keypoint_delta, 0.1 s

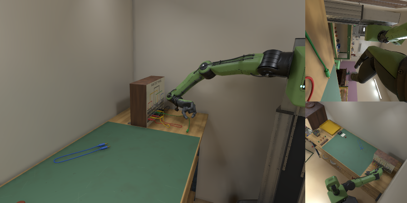R 216 386 1000, -12 41 -90, 91 -32 -26, 9, tips 15 29 124, 15 64 125, 6 43 74, -10 40 66. Base. Camera 478, 0 28 96, 100 -1 0

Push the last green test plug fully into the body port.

R506517496486511510485513505t500500500i500500500m500500500r500501500 B500500500
